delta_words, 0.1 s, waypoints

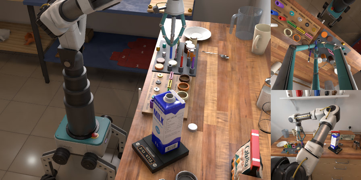R 153 696 1161, 0 100 0, 11 0 99, 4, tips 0 -9 198, 7 5 199, -7 4 198. Base. Camera 1770, 0 63 77, 100 0 0

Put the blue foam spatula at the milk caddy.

R left 13 up 27 near 87 ccw 4 open 7t500515494i480487490m520488491 B500500500
